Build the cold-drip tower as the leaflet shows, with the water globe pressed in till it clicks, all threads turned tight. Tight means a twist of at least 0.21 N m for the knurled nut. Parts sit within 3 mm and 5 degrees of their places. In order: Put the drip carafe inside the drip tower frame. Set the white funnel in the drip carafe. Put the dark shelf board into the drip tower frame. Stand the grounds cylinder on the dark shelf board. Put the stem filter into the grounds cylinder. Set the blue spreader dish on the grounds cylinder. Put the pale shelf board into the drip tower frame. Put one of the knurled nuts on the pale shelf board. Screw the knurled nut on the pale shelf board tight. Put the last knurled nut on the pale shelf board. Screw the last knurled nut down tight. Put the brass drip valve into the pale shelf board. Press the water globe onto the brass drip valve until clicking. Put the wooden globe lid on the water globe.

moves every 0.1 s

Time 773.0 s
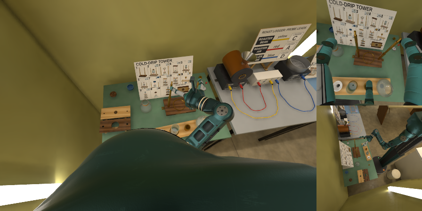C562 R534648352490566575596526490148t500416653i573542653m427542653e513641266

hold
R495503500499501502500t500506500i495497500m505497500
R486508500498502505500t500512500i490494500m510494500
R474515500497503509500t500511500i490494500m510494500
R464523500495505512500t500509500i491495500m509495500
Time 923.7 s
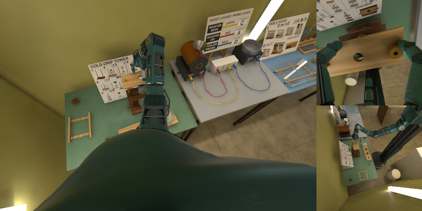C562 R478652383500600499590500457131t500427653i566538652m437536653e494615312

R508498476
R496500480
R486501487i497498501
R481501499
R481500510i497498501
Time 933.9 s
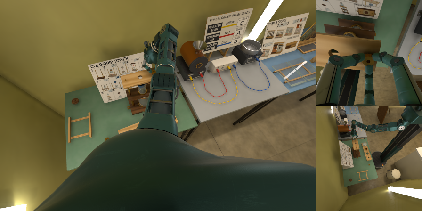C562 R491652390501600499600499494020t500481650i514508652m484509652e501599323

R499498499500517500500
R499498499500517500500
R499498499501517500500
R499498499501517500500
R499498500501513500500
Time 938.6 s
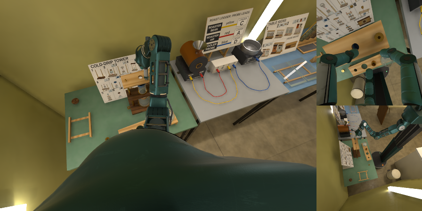C562 R483637378498598519583512446056t500464653i531518653m469518653e496625303

R472525458514492502500
R473527460513492502500
R474528461512492503500
R474529462511492503500
R473530464509492502500
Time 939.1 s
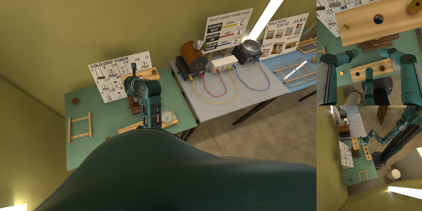C562 R466652355489589545589529466056t500464653i531518653m469518653e492642268

R472532466506493502500
R471533467504492502500
R471533469502492502500
R471533471500492501500
R471535473497492500500
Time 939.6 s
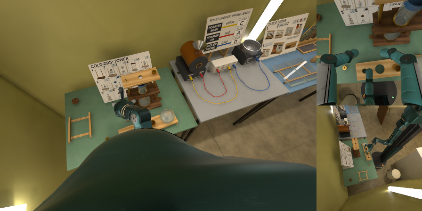C562 R452668339481585549592533479056t500464653i531518653m469518653e495645245

R470536475494491500500
R469536477492491498500
R468536479490491496500
R467536481488492495500
R468537483487492493500
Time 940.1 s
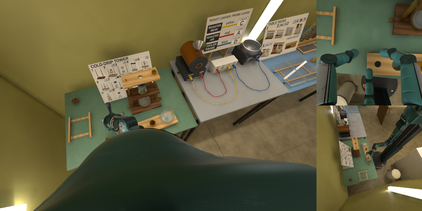C562 R433690325479593531596525491056t500464653i531518653m469518653e494645248

R468537484486491491500
R469537485487492491500
R469538486488493491500
R471538486489493490500
R475535487491493491500
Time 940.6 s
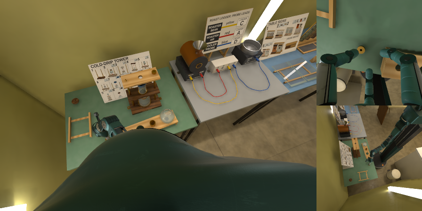C562 R417711316494600506600506502056t500464653i531518653m469518653e480642264

R483529491494495494500
R490521495497498497500
R496511497498499499500
hold
hold
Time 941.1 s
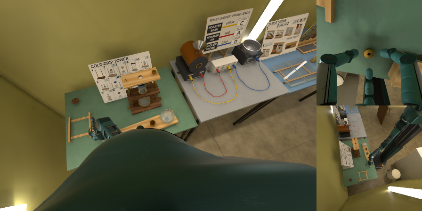C562 R412721312501600499600499507056t500464653i531518653m469518653e472639270

R500506500t500503500i497498500m503499500
R499513500501500500500t500506500i495497500m504497500
R499515500
R500515500t500505500i495497500m504497500
R500513500500500501500t500505500i495497500m504497500
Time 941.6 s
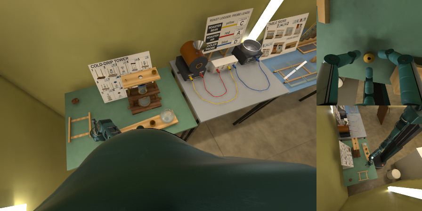C562 R411727312501600500600499507045t500470653i527515653m473516653e470638273

R500510500t500505500i495497500m504497500
R501506500t500505500i495497500m504497500
Rt500505500i495497500m504497500
Rt500505500i495497500m504497500
Rt500505500i495497500m505497500
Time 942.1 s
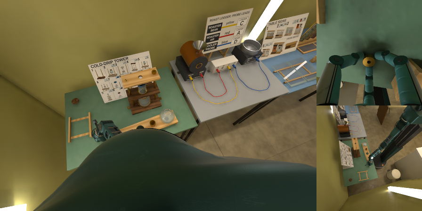C562 R411730313500600500600500507029t500478653i519511653m479512653e468637274

Rt500505500i495497500m505497500
Rt500505500i495497500m505497500
Rt500502499i497498499m503498499
Rt500505497i493496496m507496496
Rt500508496i489494494m511494494
Rt500507497i491495495m509495495
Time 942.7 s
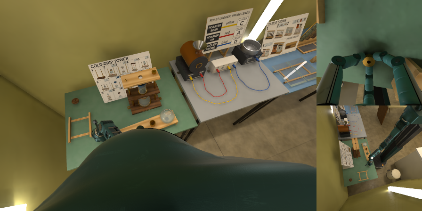C562 R412730312500600500600500507023t500481653i516509653m482510653e469637274

R499498500t500506498i493496497m507496497
R499490500
R500480500
R501466501501502500500i493496496
R501455502501503500500
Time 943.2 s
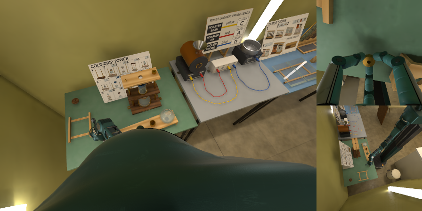C562 R411721313500600501600500506023t500481653i516509653m482511653e473639270

R502450503500503500500t500507497i492495496m508495496
R503449505499504500500t500508496i491495495m509494495
R503449508499504499500m510494495
R504450512500504499500i490494495
R506451516500505500500
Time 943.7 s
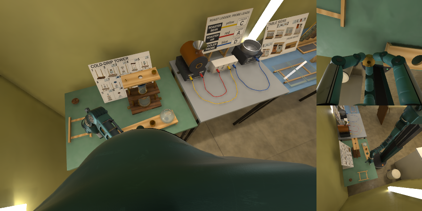C562 R413693316500600501600500499022t500481652i516509652m482510652e476641267

R507452519499506500500m509494496
R509455525499507499500
R512459530500507499500
R514465535500507499500
R516470539500507500500
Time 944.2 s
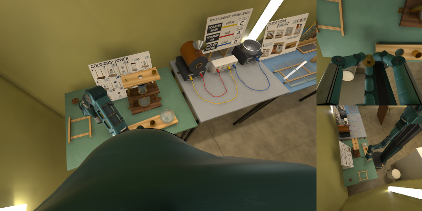C562 R419670330500600501599500486022t500481652i516509652m482510652e473637278

R518473541500508500500
R520473540500508499500
R521473539500507499500t500506497i492495496m508495496
R522473538500507500500t500505498i494496497m506495497
R525473537500506500500m506495497
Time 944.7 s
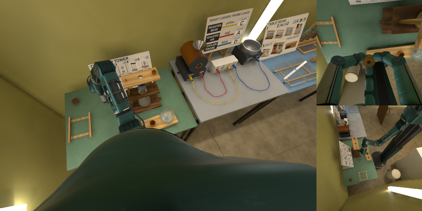C562 R430655352500600500596500472023t500481652i516509652m482510652e472628294

R527473536500506500500m506495497
R528473535501506500500m506495497
R530475534501506499500
R530484533500506499500
R528494530500507500500
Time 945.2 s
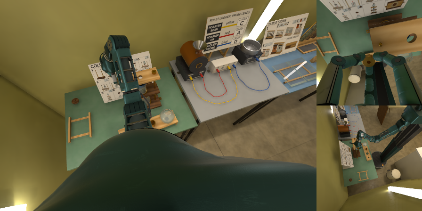C562 R445643371500600500592500461023t500481652i516509652m482511652e477617309

R518505520501505500500
R508512510501503500500
R502511503
R500504500
hold
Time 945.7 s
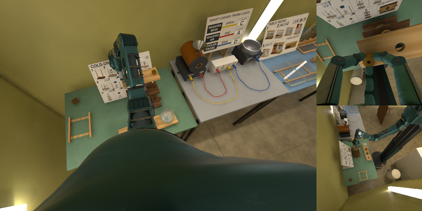C562 R451646377500600500590500456023t500481652i516509652m482511652e480616311

hold
hold
R500501500
R500503499499500500500i494496497m506495497
R500504499i494496497m506495497
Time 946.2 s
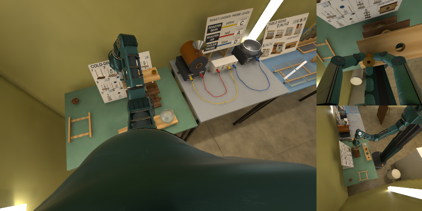C562 R451647377500600500590500456023t500481652i516509652m482511652e480616311

R500504500i494496497m506495497
R500504500i494496497m506495497
R501504500m506495497
R500504500m506495497
R500504500m506495497
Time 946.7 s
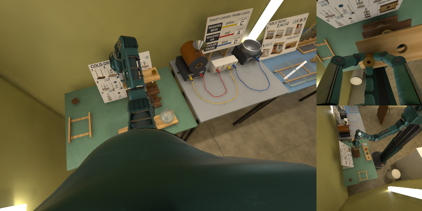C562 R451649377500600500590500456023t500481652i516509652m482511652e480617310

R500505500i494496497m506495497
R500505500t500506497i494495497m507494497
Rt500506498i494496498m506494497
Ri494495497m507494497
Rt500506498i493495497m507494497
Ri493495496m507494496
Rt500505498i495496497m506495497
Rt500502499i498499499m502498499
Rt500499500i501500500m499500500
R500499500t500498500i501501500m499501500
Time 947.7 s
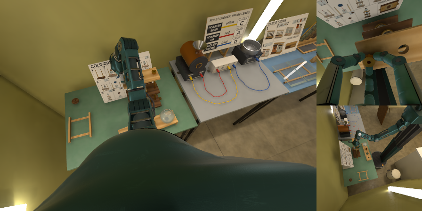C562 R451651377500600500590500456025t500480653i517510653m481511653e480617310

R500499501500501500500t500498500i502501500m498501500
R501500503500504500500t500498500i502501500m498501500
R502500505500507500500t500494500i506503500m495503500
R504500508500512500500t500489500i510506500m490506499
R505501511500516500500t500485500i513508500m485509499
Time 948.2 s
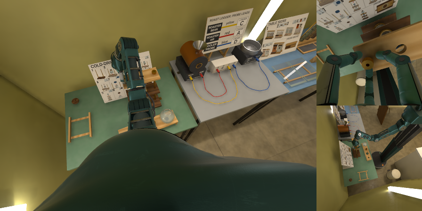C562 R452651380500600499583500444043t500471653i524514653m472516653e480617310

R506501513500518500500t500483500i515509500m481511498
R506501513500518500500t500482500i516509500m478513498
R506501512501517500500t500482500i517510500m477513497
R505501511501516500500t500482500i517510500m478513497
R504501509500513500500t500482500i517510500m488507501
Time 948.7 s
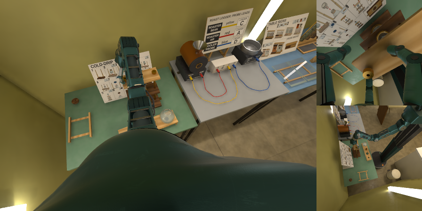C562 R455651386499600500561500421105t500443653i548528653m440535650e480615311

R503500506500509500500t500482500i516509500m493504502
Rt500486500i513507500
R500500501501501500500
R500500500
hold
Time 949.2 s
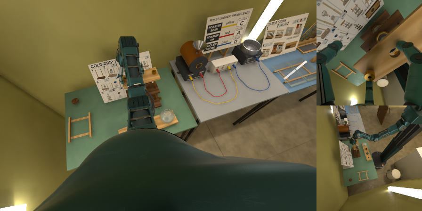C562 R456651388499600500556501417130t500427653i563536653m436537652e480615312

R499500501i500500499
R496500511
R493500521
R497499525
R505500522m502499501
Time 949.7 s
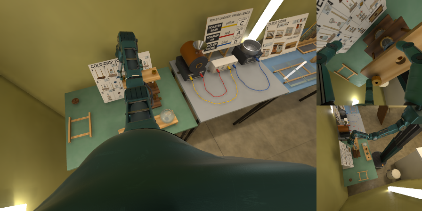C562 R454651396500600500556500417131t500426653i563536652m435537652e479608317

R516500512
R522499501500500500500
R522500490
R516500482
R506501478m496502499
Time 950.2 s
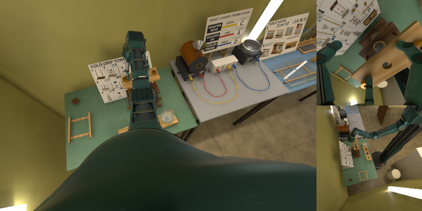C562 R463651394500600500556500417126t500426653i563536652m441534654e483609317

R494501479m494504498
R484501487m493504498
R477501498m491505497
R474500508m492505498
R476499516
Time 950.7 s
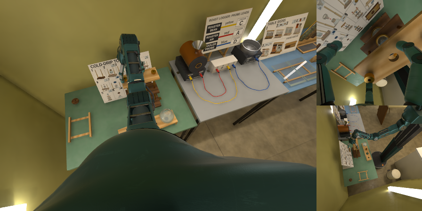C562 R456651391499600499558500418135t500427653i563536652m430540650e479612316

R490500521
R503501520m504498501
R517499511m505497501
R523498500
R523500489
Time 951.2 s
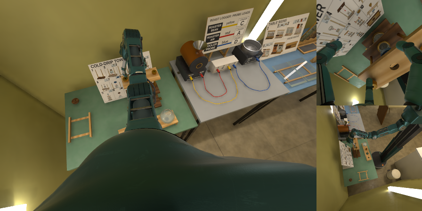C562 R460651397499600500555500417128t500426653i563536652m439535653e481605319

R518501481m499501500
R506501478
R493501479m495503499
R483501489m495503499
R478501499m494504499
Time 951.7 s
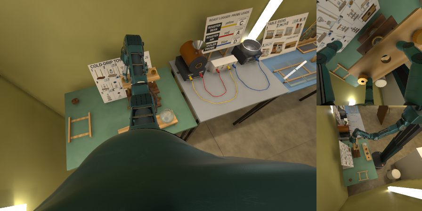C562 R460651390500600499557499418130t500427653i563536652m436537652e481614314

R475500508m494503499
R477500516
R490500521m504498501
R504500520m505497501
R517499511
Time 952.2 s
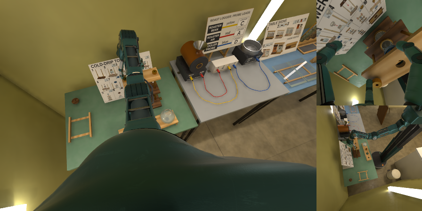C562 R456652397500600499556499417131t500426653i563536652m435538652e479605319

R523498500
R522500490
R516501481m498501500
R505501478m496502499
R494501479m494503499
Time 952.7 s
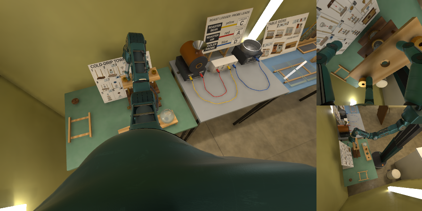C562 R463651393500600500556500417126t500427653i563536652m442534653e483612315

R484501488m493504498
R477501498m491505498
R474500507m492505498
R475499516
R489500521m503499501
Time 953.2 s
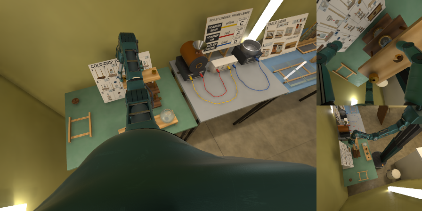C562 R454651394500600499557500418134t500427653i563536652m431540651e479610316

R503500520m504498501
R517499511m504497501
R523499500m504498501
R523500489
R518501481
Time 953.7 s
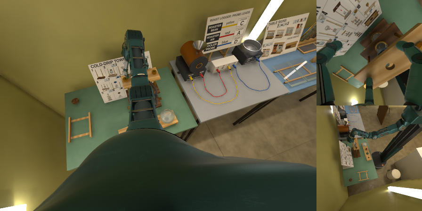C562 R461651396500600500555500417128t500426653i563536652m440535653e482607318

R506501479
R493501480m495503499
R483500489
R478500499m494503499
R476500509
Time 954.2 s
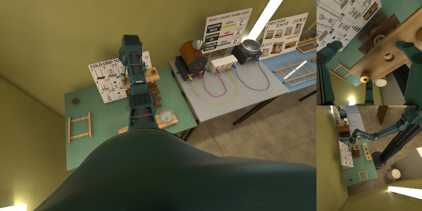C562 R457651390500600499557500418134t500427653i563536652m432539651e480613314

R478499516
R491499521m504498501
R504500521m505497501
R516500512
R522499500
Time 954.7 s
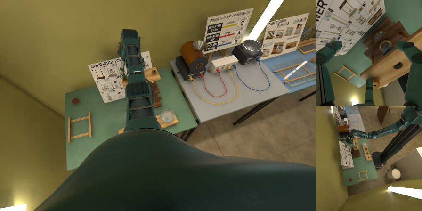C562 R457651398499600500556500417129t500426653i563536652m437536653e480604319

R522500490
R517501482
R506501478m496502499
R494500480m494503499
R484500489m494503499
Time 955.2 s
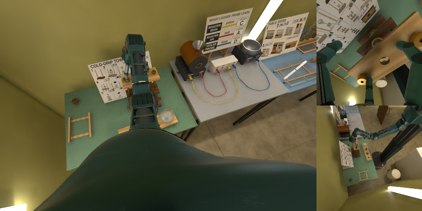C562 R462651390500600500556500417128t500427653i563536652m440535653e482613314

R478500499
R475500508m495503498
R478499516
R491499521m503498501
R504500520m504498501
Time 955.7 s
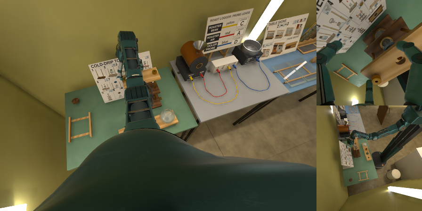C562 R455651396500600499556499417133t500426653i563536652m433539651e479607317

R516500512m504498501
R522499501m503498501
R523500489
R517501481
R505501478
